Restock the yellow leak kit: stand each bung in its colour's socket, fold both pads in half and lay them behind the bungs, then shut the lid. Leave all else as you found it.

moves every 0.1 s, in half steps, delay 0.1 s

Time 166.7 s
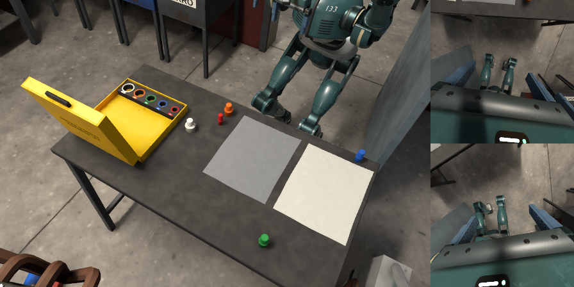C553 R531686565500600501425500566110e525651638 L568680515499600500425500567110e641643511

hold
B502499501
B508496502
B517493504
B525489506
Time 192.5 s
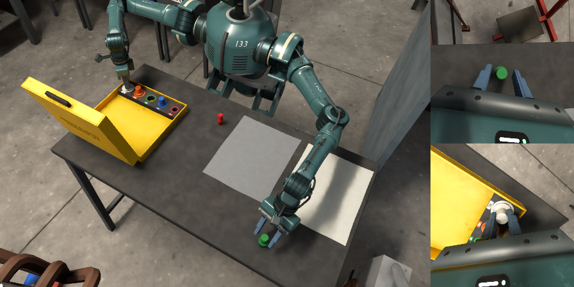C553 R411752515499600500476500597021e402699590 L538750346464587466431500572037e597709428

R500514500
R498494499
R498492499500500500500
R500494500
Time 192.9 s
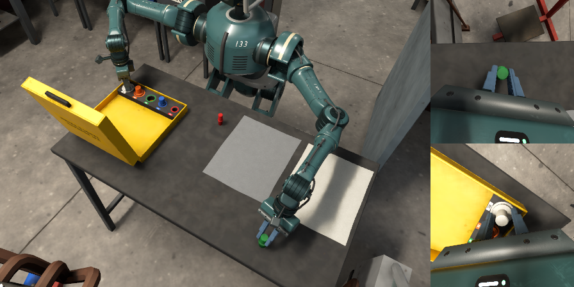C553 R410753515500600500477500597037e402700590 L538751346464587466431500572022e597709428

hold
hold
R500478500 L500474500
R498456499 L499448502
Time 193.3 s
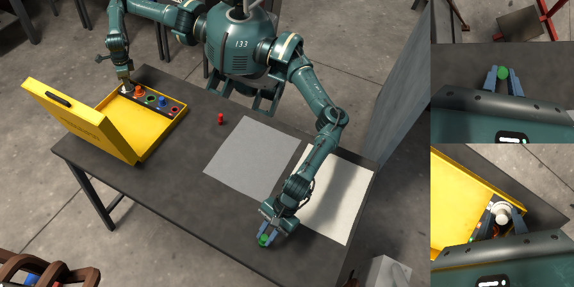C553 R411752515500600500477500597037e402700590 L538750346464587466431500572022e597709428

R492440489499510497500 L492422509
R488436477500520496508e495466476 L483414522500502500500
R483450465498526495500e494460469 L464436551500506500500e515474506
R478470458499532493500 L450470577500510500500e528486511
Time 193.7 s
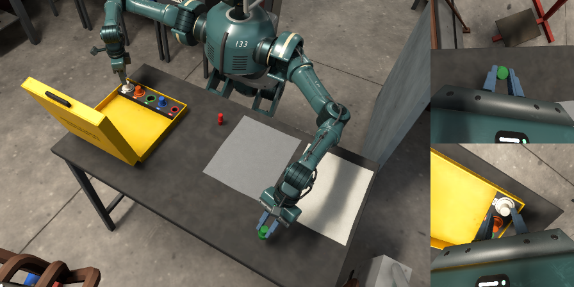C553 R409740512502600499486501599045e401693586 L535734349464587466432500573022e598703429

R476482457499534493500 L440490590500512500500
R479486460499532493500 L436500593502512501500
R484488468498524495500 L436502593502512501500
R488492477497516496500 L438502594502512501500
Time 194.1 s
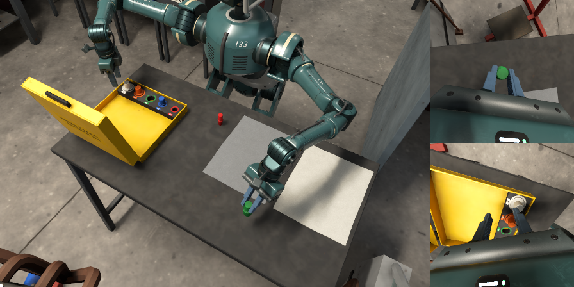C553 R404736503507600498510501599045e400688578 L522732369461586469438500578022e602703430

R492496489498508499500 L438502594500512500500
L436500593500512500500e489494496
L436500593502512501500e477492492
R500500500500500500500 L436500593502512501500e471490491
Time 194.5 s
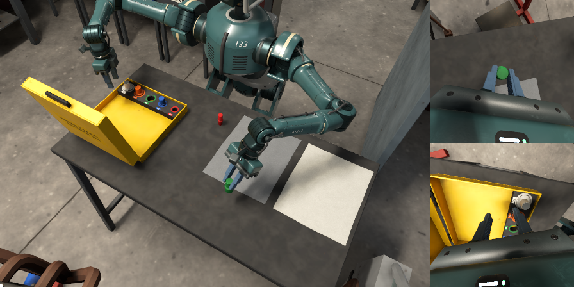C553 R403735501508600497515502599045e400688577 L509732389458586472445501584022e599702429

L436500593500512500500
L436498593500512500500
L436498593500512500500
L439500592500512500500
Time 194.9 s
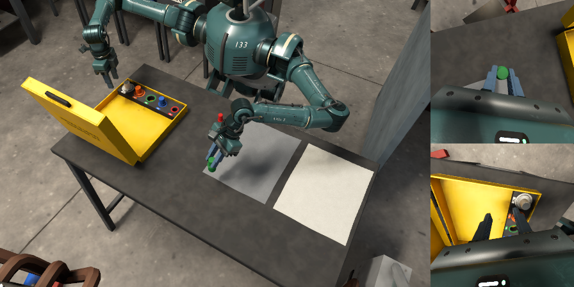C553 R403735500508600497516502599045e400688577 L495732409456587476453500588022e591701427

L439500592500512500500
L436498593502512501500
L436498593502512501500e428488494
L439500592500512500500e425480499
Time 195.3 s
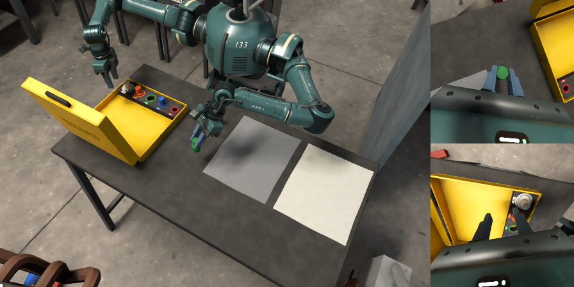C553 R403735500508600497515502599045e400688577 L481732430454587480461500592022e576699424

L439500592500512500500
L438500594500512500500
L436498593500512500500
L437500591499512502500
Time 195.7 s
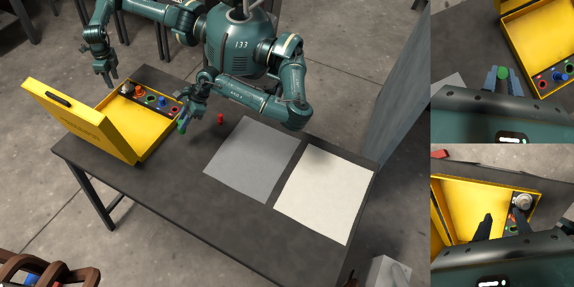C553 R403735500508600497515502599045e400688577 L468732450453587484469501595022e557696426

L437500591501512503500
L438500594502512501500
L438498594500512500500e414482539
L439500592500512500500
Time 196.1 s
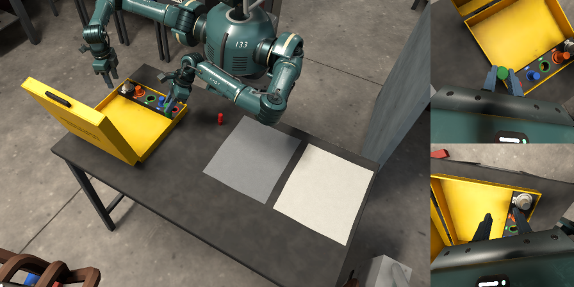C553 R403735500508600497515502599045e400688577 L454732470452587489477500597022e538694433

L439500592500512500500
L439500592501512503500
L439504592501512503500
L446512584500510500500
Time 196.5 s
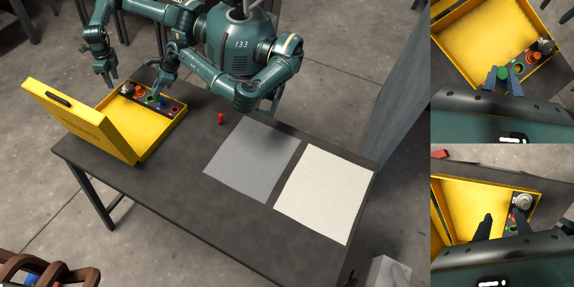C553 R403735500508600497515502599045e400688577 L441732490451587493486500599022e521693445

L466530552500506500500
L486540520
L499528502
hold
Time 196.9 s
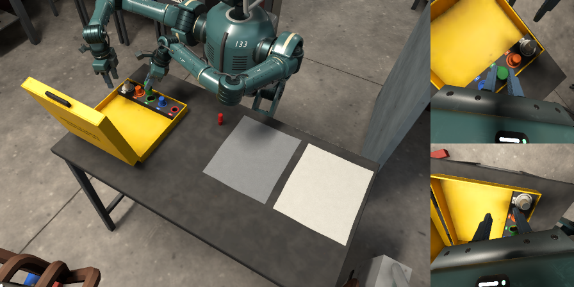C553 R403735500508600497515502599045e400688577 L434738500450587495490500599022e515696450

hold
L501500498
hold
hold
L500516500e500500500
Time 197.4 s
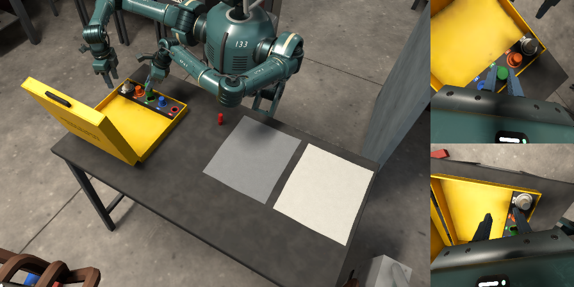C553 R403735500508600497515502599045e400688577 L435739500450587495490500599022e515696450

L501534498
L500544500
L500546500
L500544500
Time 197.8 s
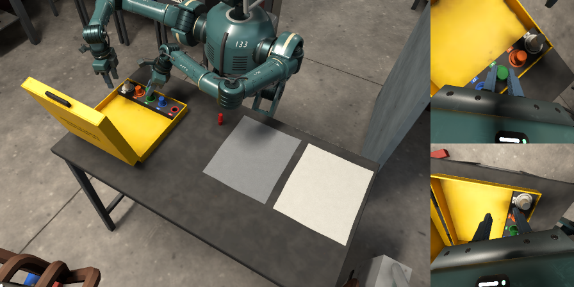C553 R403735500508600497515502599045e400688577 L435747500451587495490500599022e515700449

L500536500
L500522500
L498520499498500499516
L498514499
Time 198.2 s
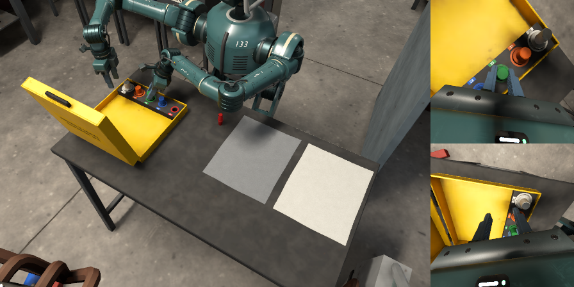C553 R403735501508600497515502599045e400688577 L435751500450587495490500599027e515702449

L497496501
R500500500 L499494502
hold
hold
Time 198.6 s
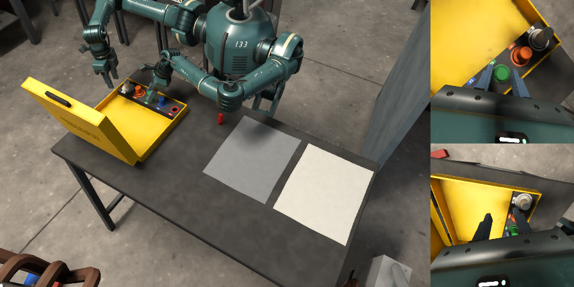C553 R403735501508600497515502599045e400688577 L435751500450587494490501599038e515702449

hold
L498474499
L504450497501500498508
L536446486502498492500
L568456474503496486500e536470468
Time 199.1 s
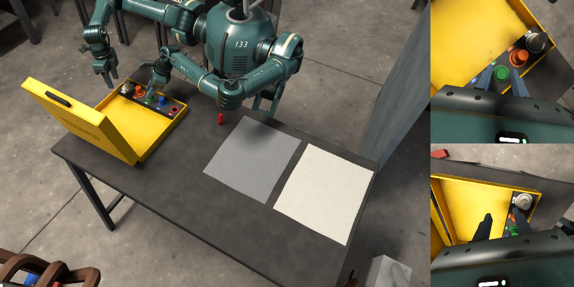C553 R403735501508600497515502599045e400688577 L436744499451587495490500599044e517698448

L590476463504496481500e553476454
L603494459503494479500e560490451
L610502456504494477500e567496450
L611502457504494477500
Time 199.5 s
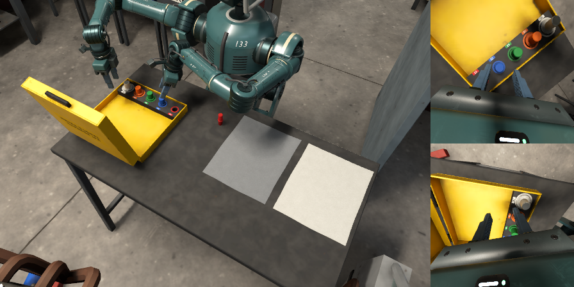C553 R403735500508600497515502599045e400688577 L456739491464593495486499599046e529694438

L611502457505494475500
L610502459505494475500
L610502456504494477500
L611502457504494477500
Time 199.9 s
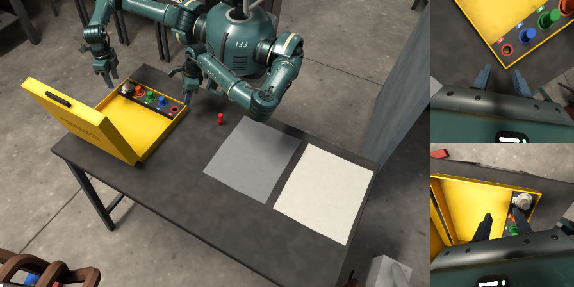C553 R403735500508600497515502599045e400688577 L479739482480598497482499598046e545695430

L610502459505494475500
L605502460505494475500e581500482
L585502467504494481500e571500487
L561500477502496488500e551500494
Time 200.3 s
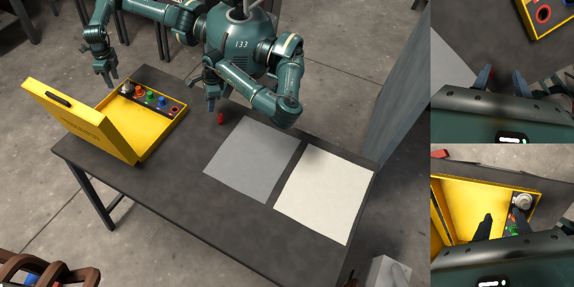C553 R403735500508600497515502599045e400688577 L502739473496600500477499597046e563695425

L532502488502498492500
hold
L502500501
hold
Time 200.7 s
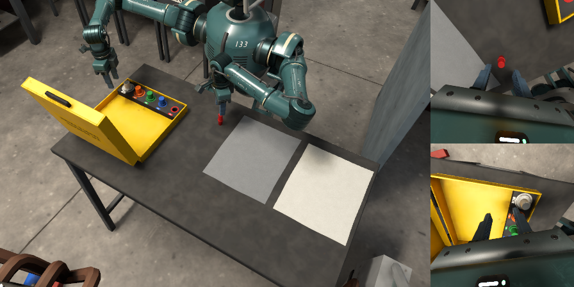C553 R403735501508600497515502599045e400688577 L508740471500600501476499597046e566696425

L500502500
L501514498
L501528498498500499500
L503540499
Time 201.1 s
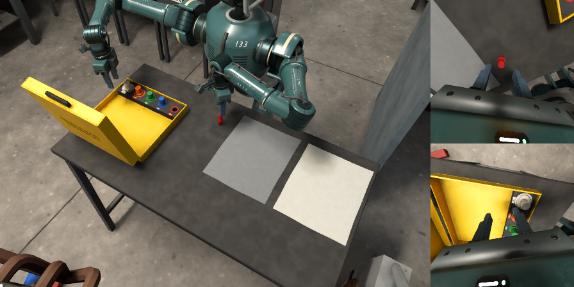C553 R403735501508600497515502599045e400688577 L508742471500600501476499597046e566697425

L503546499
L503540499
L500530500500500500460
L500518500500500500460
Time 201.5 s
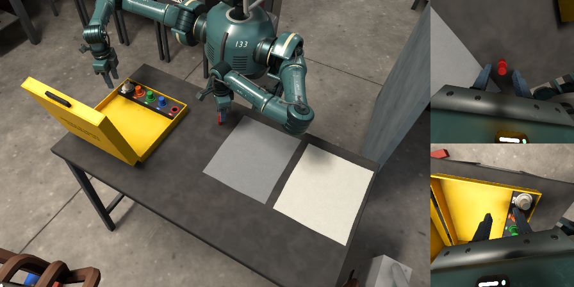C553 R403735500508600497515502599045e400688577 L508750471500600500476500597046e567702424

L500508500500500500460
L500504500500500500467
hold
L500500500
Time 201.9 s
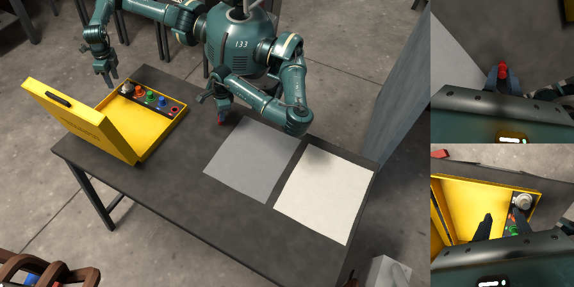C553 R403735500508600497515502599045e400688577 L508752471500600500476500597016e567703424

hold
L500496500
L500476500
L497452501
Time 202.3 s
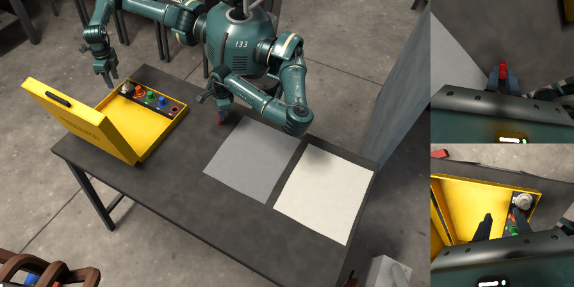C553 R403735500508600497515502599045e400688577 L508750471500600500476500597016e567702424

L490426501
L478414506
L447434516
L417466525
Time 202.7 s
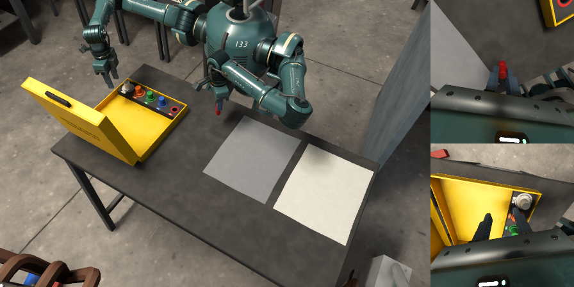C553 R403735501508600497515502599045e400688577 L503734472500600500476500597016e560693426

L401488529e404478528
L397498529499500502500e407480535
L396500531e408488540
L396502531
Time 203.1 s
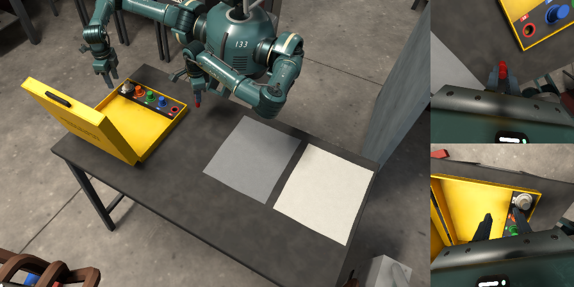C553 R403735500508600497515502599045e400688577 L481733479501600500476500597016e539689434

L398508530
L409516527
L443532516
L476540505
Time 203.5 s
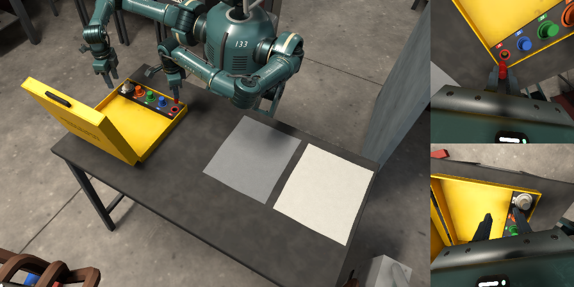C553 R403735501508600497515502599045e400688577 L463736485501600500476500597016e524690443

L497530498
hold
L500502500
hold
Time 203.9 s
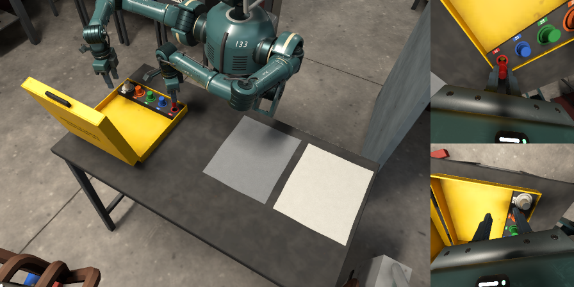C553 R403735500508600497515502599045e400688577 L462740485500600500476500597016e524692442

L500502500
L498516499
L498534499
L500546500
L500548500
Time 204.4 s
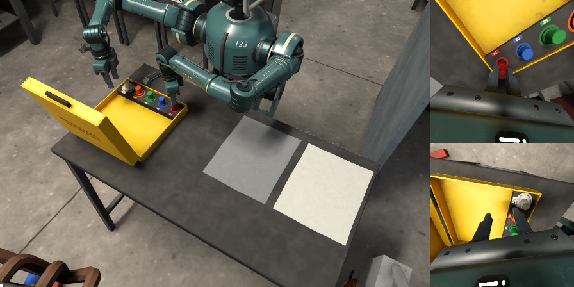C553 R403735500508600497515502599045e400688577 L462746484500600500476500597016e524696442

L500544500
L500538500
L500524500
L498524499500500500516
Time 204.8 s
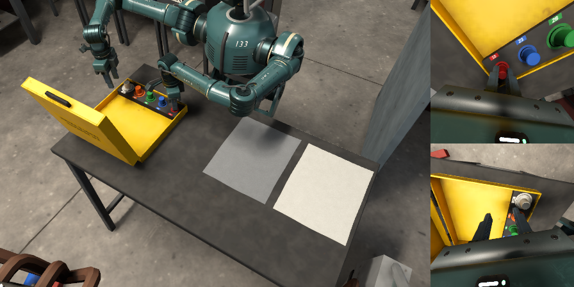C553 R403735501508600497515502599045e400688577 L462751484499600500476500597016e524699441

L498516499e500502500
L500504500e499492502
L501484503e499490502
L500490500e500498500
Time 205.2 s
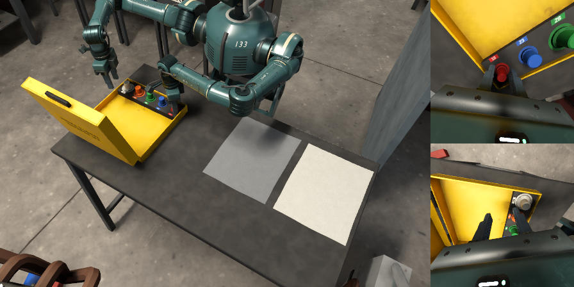C553 R403735501508600497515502599045e400688577 L462751485500600500476500597032e524698442

Le500498500
hold
hold
hold
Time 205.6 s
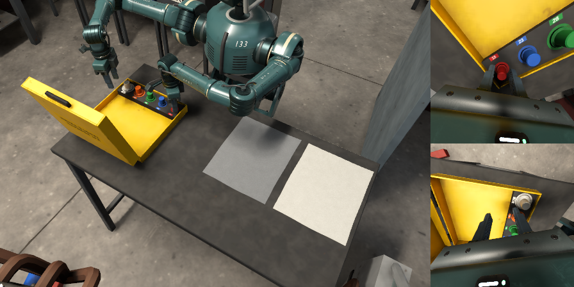C553 R403735501508600497515502599045e400688577 L462751484500600500476500597032e524698442

R521502491500502500504 L500476500
R544504479498504499500 L504454497500502500518
R567504467499508497500 L529450482502508501500
R583504459501510498500e500472454 L557458461501514503500
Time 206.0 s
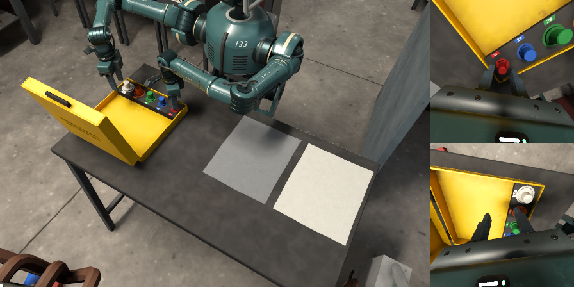C553 R411736497509600496519502598049e400686573 L464744483500600500478500598043e526695440

R593506453501510498500e504464445 L576476446500518504500
R595506453499510497500e507464439 L585494442501520503500
R594506454499510497500e509466434 L588502442503520504500
R594506454499508497500e513466432 L589504440503520504500
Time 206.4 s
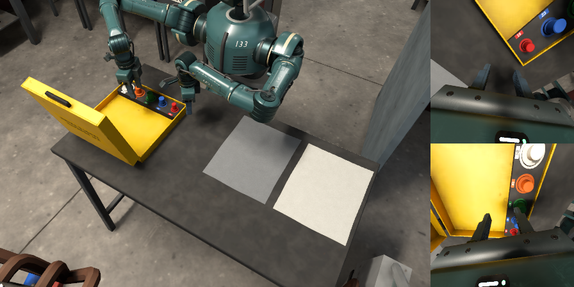C553 R432737487510599496526502597049e401678560 L482741471496600501492499600050e547695429

R594506454499508497500 L589504440501520503500
R594506454499510497500 L589502440501520503500
R593506453497510496500 L589502440501520503500
R594508452497510496500e536472419 L589502440501522503500
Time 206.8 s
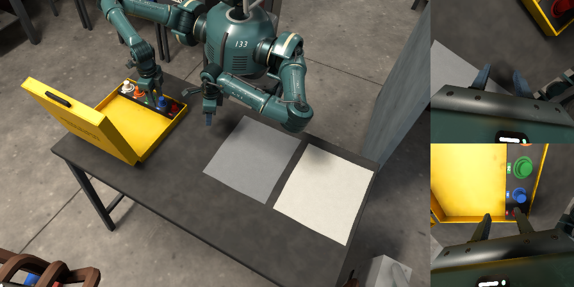C553 R452738477511599495533501595049e406672543 L501741457493600502508498600050e572700424

R594506452499510497500 L588504442501522503500
R594506454499510497500 L590504443503520504500
R594506454499510497500 L588502442502520505500e619510533
R593506453499510497500 L589502440500520504500e614508541
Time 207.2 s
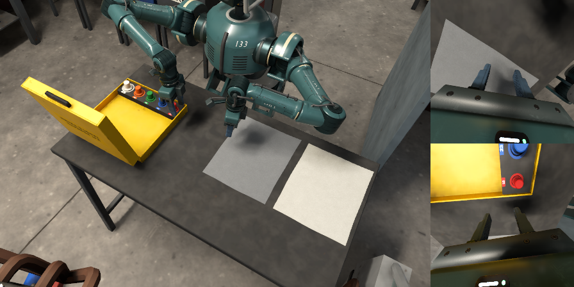C553 R473740467512599494540501592049e417667524 L521742445490599505523498597050e599703429

R593506453499510497500 L589502440501520503500e600504547
R593506453497510496500 L588502442501522503500
R593506453497508496500 L588502442500522504500
R594506454499508497500e577498440 L589502440500520504500
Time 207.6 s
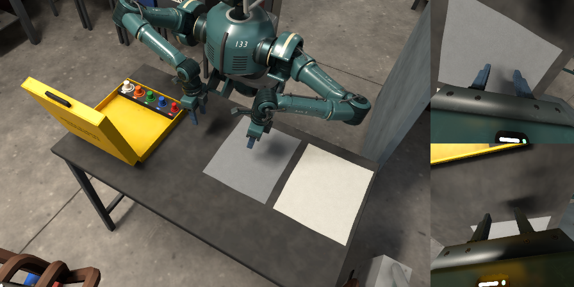C553 R494741457514599492546500589049e432666509 L540742432487599507538499592050e619704440

R593506453499510497500 L588502442501520503500
R586506457498510499500 L584502444501520503500
R570506466498506499500 L567502455501516503500
R549504477499504497500 L547502469501512503500
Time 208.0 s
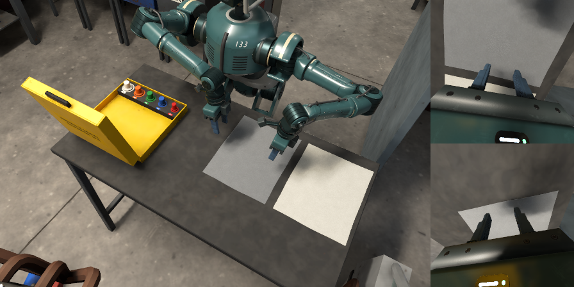C553 R512743448514599491552500586049e448667498 L557743420485598509550499586050e630705450

R523502488 L522500485
R506500497 L506500497
L500500500
hold
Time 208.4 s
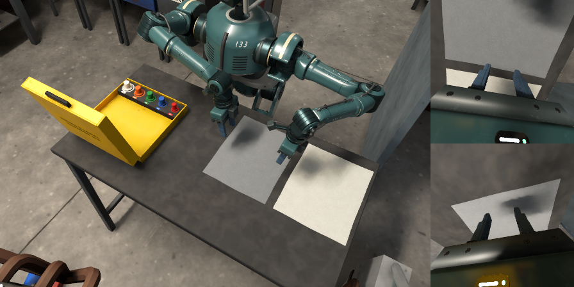C553 R515743446515598491553500585049e451668497 L561743418485598510553500585050e631705451

R498504499 L498504499
R501524498 L498524499
R503548499499500502500 L497544496498502499500
R505566498 L498560495
